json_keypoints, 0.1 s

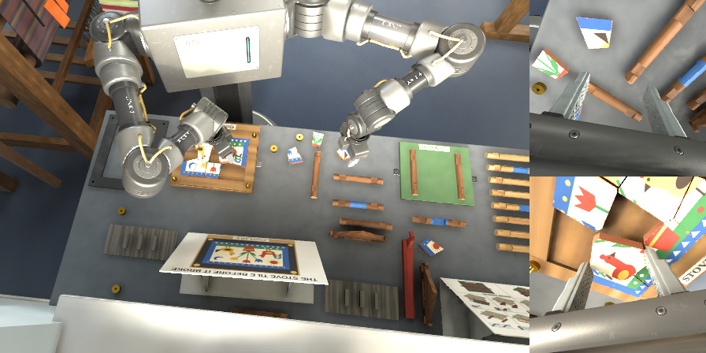R 266 -32 60, 2 18 -98, -91 -39 -9, 64. L 365 356 123, 0 0 -100, 99 12 0, 67. Base. Camera 788 3 1179, -34 7 -94, 17 99 1
{"right": {"points": [263.6, -53.8, 178.5, 304.8, -15.9, 64.4, 228.1, -48.9, 56.6]}, "left": {"points": [364.7, 356.3, 242.6, 407.7, 361.0, 122.6, 321.7, 350.9, 122.6]}, "base": [0.0, 0.0, 0.000]}

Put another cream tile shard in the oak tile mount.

{"right": {"points": [262.7, -53.5, 174.3, 300.1, -17.3, 59.7, 230.9, -47.1, 52.7]}, "left": {"points": [364.5, 356.3, 242.6, 407.6, 361.0, 122.7, 321.6, 350.9, 122.6]}}
